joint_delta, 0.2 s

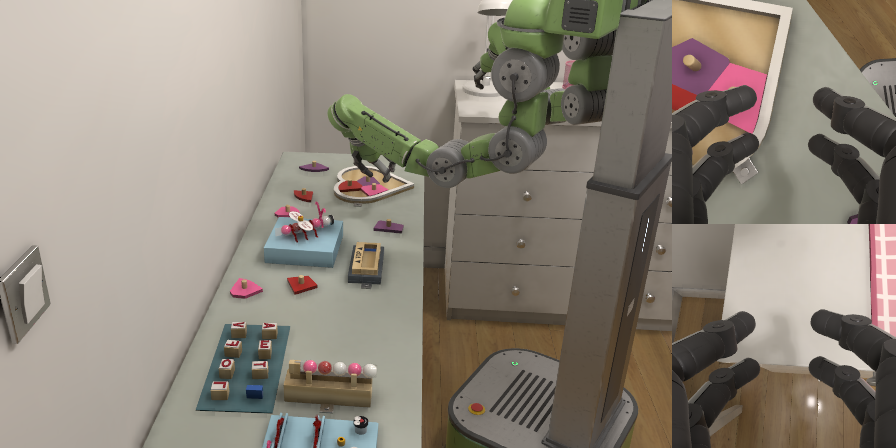R joints 35 -10 68 67 20 -105 140, 507 -559 213, 37 -53 -77, -82 -57 0, 35, tips 18 -26 146, 18 26 146, -18 26 147, -18 -26 147. L joints 2 0 52 58 92 -140 60, 524 64 103, -4 -58 -81, -100 9 -1, 36, tips 18 26 147, 18 -26 147, -18 -26 147, -18 26 147. Torso joints 658. Base. Camera -505 1657 899, 53 -72 -45, -80 -59 -1

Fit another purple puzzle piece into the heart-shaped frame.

R500499498501498504499499t500500500i500500500m500500500r500500500 L551423569502614358528500t500500500i500500500m500499500r500500500 T502 B500500500
